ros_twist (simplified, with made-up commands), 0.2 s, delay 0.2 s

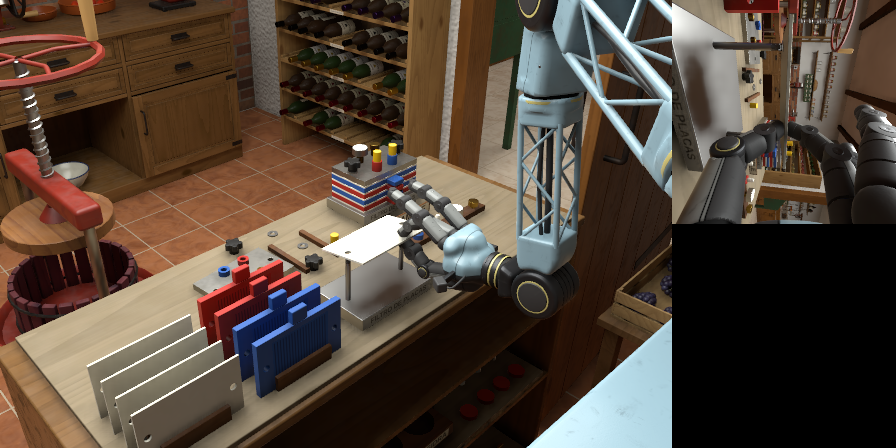R 702 -224 153, 99 9 -9, 9 -1 100, 0, tips 0 -10 175, 30 100 175, 0 10 177, -30 94 176. Base. Camera -8 564 810, 65 -56 -51, -66 -75 -1

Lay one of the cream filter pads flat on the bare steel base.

twist: {linear: {x: -0.001, y: 0.000, z: -0.011}, angular: {x: 0.00, y: 0.00, z: 0.00}}
gripper: {position: 0.000}
thumb: {thumb_x: 0.000, thumb_y: 0.000, thumb_z: 0.000}
index: {index_x: 0.000, index_y: 0.000, index_z: 0.000}
middle: {middle_x: 0.000, middle_y: 0.000, middle_z: 0.000}
ring: {ring_x: 0.000, ring_y: 0.000, ring_z: 0.000}
cmd_vel: {linear: {x: 0.000, y: 0.000}, angular: {z: 0.00}}
